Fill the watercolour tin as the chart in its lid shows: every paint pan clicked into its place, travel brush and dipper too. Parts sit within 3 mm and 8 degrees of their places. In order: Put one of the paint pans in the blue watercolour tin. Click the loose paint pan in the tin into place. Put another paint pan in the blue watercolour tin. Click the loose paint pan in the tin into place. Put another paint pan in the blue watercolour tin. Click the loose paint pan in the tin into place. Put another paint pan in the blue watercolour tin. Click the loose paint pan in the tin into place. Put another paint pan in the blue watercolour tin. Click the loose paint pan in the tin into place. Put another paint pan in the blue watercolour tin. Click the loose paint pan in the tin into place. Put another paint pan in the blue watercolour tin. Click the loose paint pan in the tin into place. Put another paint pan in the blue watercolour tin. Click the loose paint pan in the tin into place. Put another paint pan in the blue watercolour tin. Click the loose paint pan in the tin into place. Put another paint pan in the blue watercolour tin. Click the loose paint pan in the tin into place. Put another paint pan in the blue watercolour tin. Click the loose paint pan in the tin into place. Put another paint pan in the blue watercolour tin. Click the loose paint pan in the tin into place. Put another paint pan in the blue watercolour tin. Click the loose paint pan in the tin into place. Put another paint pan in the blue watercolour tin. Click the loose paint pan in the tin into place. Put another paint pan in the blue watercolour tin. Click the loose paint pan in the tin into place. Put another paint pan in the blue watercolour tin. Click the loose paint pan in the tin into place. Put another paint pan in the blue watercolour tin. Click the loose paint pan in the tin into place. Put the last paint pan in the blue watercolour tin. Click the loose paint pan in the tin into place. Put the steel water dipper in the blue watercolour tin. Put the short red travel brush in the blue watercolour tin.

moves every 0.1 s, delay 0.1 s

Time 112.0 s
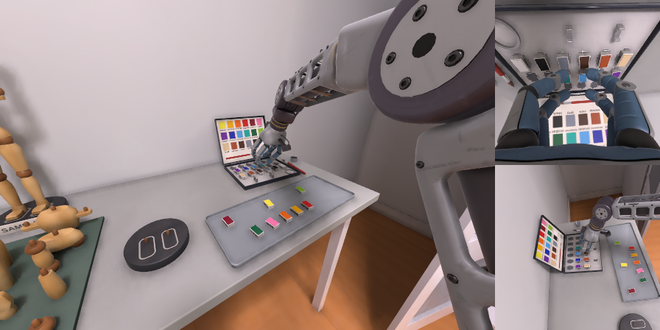C523 R513556396473590534414493449025t518480647i518521647m482520646r482480647e544484280 E518524

R491502445500496499500
R491501445500496499500
R491502445500497499500
R490501445500497499500
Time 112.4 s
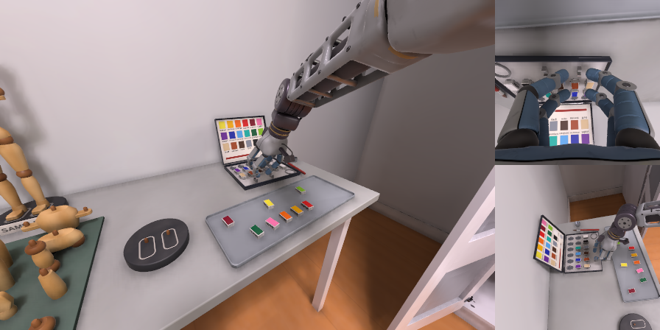C523 R510557374473590533416495445025t518480647i518521647m482520646r482480647e546476260 E518524

R491501445500497498500
R491501445500496498500
R491501445500496499500
R490502445500497499500
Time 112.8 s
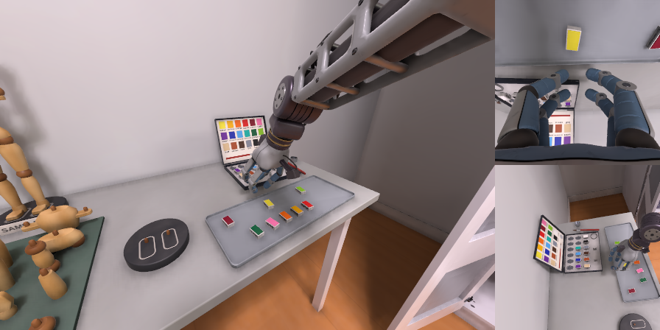C523 R506557348473590533419497441025t518480647i518521647m482520646r482480647e549472241 E518524

R491502447500497499500
R492501452500496499500
R494501461500496499500
R495501471500497499500
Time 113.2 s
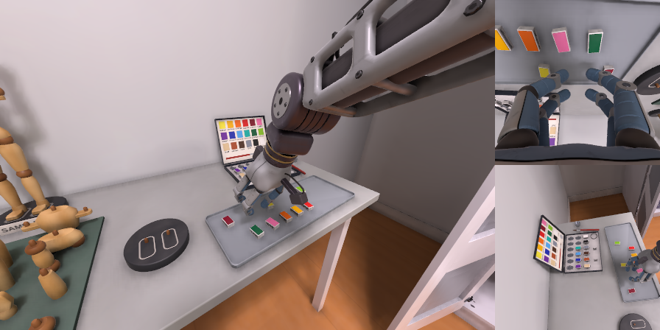C523 R503558330473590533422499438025t518480647i518521647m482520646r482480647e554471225 E518524

R496501482500498499500
R498500492
R500500498500499500500
hold
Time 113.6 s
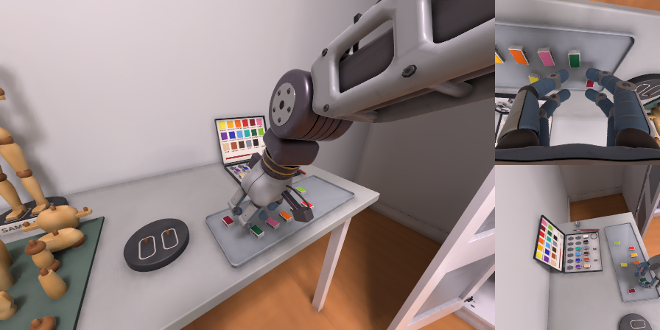C523 R502558324473591533423500436025t518480647i518521647m482520647r482480647e556472221 E518524

hold
R501508501
R502516502
R503519502
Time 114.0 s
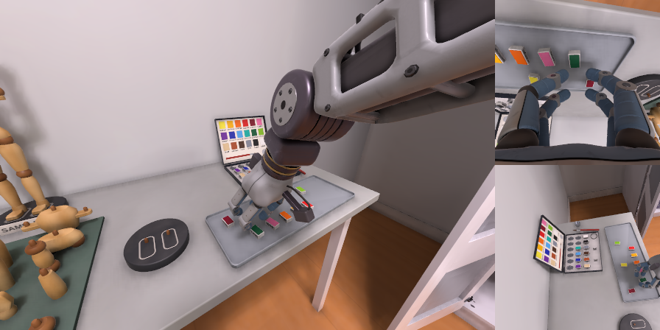C523 R503561324473591532423500436025t518480647i518521647m482520646r482480647e555472222 E518524

R502515501t500502500i500497500m500498500r500502500
R501511500t500505500i500494500m500495500r500505500
R500507501r500505500
Rt500504499i500493498m500494498r500506498
